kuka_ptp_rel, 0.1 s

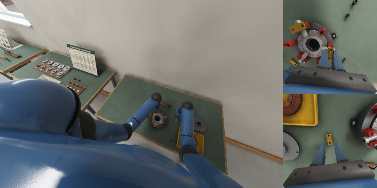R joints -8 15 77 0 -92 -7, 527 -150 921, 0 0 -100, -26 97 0, 32. L joints -19 11 90 0 -101 -11, 483 77 959, 0 0 -100, 50 87 0, 17. Torso joints 844. Base. Camera 96 29 1759, 53 23 -82, 40 -92 0

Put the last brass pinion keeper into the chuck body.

R: PTP_REL {A1 0.08, A2 -0.33, A3 -1.08, A4 0.00, A5 1.42, A6 -0.08}
L: PTP_REL {A1 0.01, A2 -0.04, A3 -0.55, A4 -0.01, A5 0.59, A6 -0.01}
L: GRIP(0.0)
